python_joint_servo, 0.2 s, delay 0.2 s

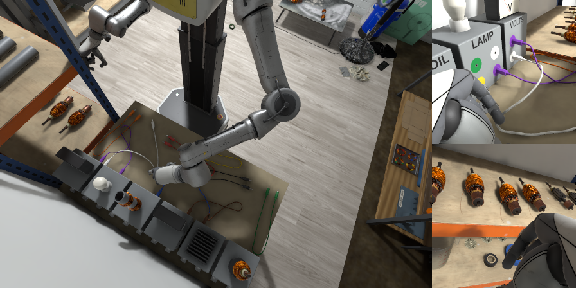R joints -34 11 -12 134 -12 -64 49, 327 -329 847, 12 17 -98, 82 -57 0, 13, tips 16 30 122, 18 72 124, 7 47 80, -11 44 71. L joints 34 54 -53 91 100 -42 -12, 580 226 849, -32 -39 -86, -77 64 0, 15, tips 16 -29 122, 18 -73 123, 7 -47 77, -11 -43 71. Torso joints 841. Base. Camera 739 484 1720, -38 -13 -92, -49 87 8
right.servo_j([-0.598, 0.197, -0.205, 2.340, -0.217, -1.125, 0.852])
right.gripper.move(0.013)
right.move_thumb(0.016, 0.030, 0.122)
right.move_index(0.018, 0.072, 0.124)
right.move_middle(0.007, 0.047, 0.080)
right.move_ring(-0.011, 0.044, 0.071)
left.servo_j([0.594, 0.941, -0.921, 1.583, 1.746, -0.735, -0.212])
left.gripper.move(0.015)
left.move_thumb(0.016, -0.029, 0.122)
left.move_index(0.018, -0.073, 0.123)
left.move_middle(0.007, -0.047, 0.077)
left.move_ring(-0.011, -0.043, 0.071)
torso.move(0.841)
base.move(0.000, 0.000, 0.000)

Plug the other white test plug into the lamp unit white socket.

right.servo_j([-0.599, 0.197, -0.205, 2.339, -0.217, -1.123, 0.852])
right.gripper.move(0.014)
right.move_thumb(0.017, 0.029, 0.122)
right.move_middle(0.007, 0.047, 0.079)
right.move_ring(-0.011, 0.044, 0.070)
left.servo_j([0.612, 0.995, -0.947, 1.699, 1.700, -0.705, -0.096])
left.gripper.move(0.014)
left.move_thumb(0.017, -0.030, 0.122)
left.move_index(0.018, -0.072, 0.123)
left.move_middle(0.007, -0.047, 0.080)
